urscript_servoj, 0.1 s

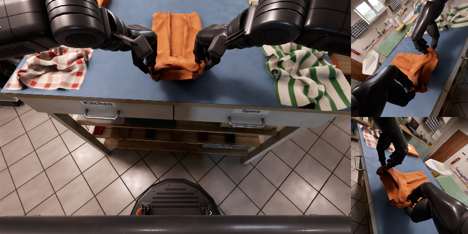R joints 100 47 -87 122 68 -63 46, 457 -81 956, 5 3 -100, 81 58 6, 2, tips 15 40 122, 21 57 124, 4 58 125, -12 54 122, -27 56 110. L joints 98 44 -83 125 65 -70 53, 447 72 962, 5 -3 -100, -85 52 -5, 1, tips 15 -35 124, 21 -50 126, 5 -52 125, -13 -46 122, -28 -49 109. Torso joints 230. Base. Head 0 56. Camera 111 0 1298, 47 0 -88, 0 -100 0
servoj([1.7515, 0.8155, -1.5233, 2.1337, 1.1889, -1.1077, 0.8016]) # right
rq_move(249) # right
set_thumb([0.015, 0.040, 0.122]) # right
set_index([0.021, 0.057, 0.124]) # right
set_middle([0.004, 0.058, 0.125]) # right
set_ring([-0.012, 0.054, 0.122]) # right
set_little([-0.027, 0.056, 0.110]) # right
servoj([1.7078, 0.7759, -1.4473, 2.1740, 1.1336, -1.2249, 0.9197]) # left
rq_move(253) # left
set_thumb([0.015, -0.035, 0.124]) # left
set_index([0.021, -0.050, 0.126]) # left
set_middle([0.005, -0.052, 0.125]) # left
set_ring([-0.013, -0.046, 0.122]) # left
set_little([-0.028, -0.049, 0.109]) # left
set_torso([0.230])
set_base([0.000, 0.000, 0.0000])
set_head([-0.0017, 0.9792])

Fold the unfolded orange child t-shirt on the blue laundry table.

servoj([1.7880, 0.7846, -1.5047, 2.0676, 1.2643, -1.1449, 0.7552]) # right
rq_move(255) # right
set_thumb([0.016, 0.045, 0.120]) # right
set_index([0.021, 0.054, 0.123]) # right
set_middle([0.004, 0.057, 0.124]) # right
servoj([1.7404, 0.7508, -1.4280, 2.1058, 1.2032, -1.2473, 0.8739]) # left
rq_move(255) # left
set_thumb([0.016, -0.045, 0.121]) # left
set_index([0.020, -0.043, 0.123]) # left
set_middle([0.004, -0.050, 0.124]) # left
set_base([0.000, 0.000, -0.0001])
set_head([-0.0001, 0.9776])
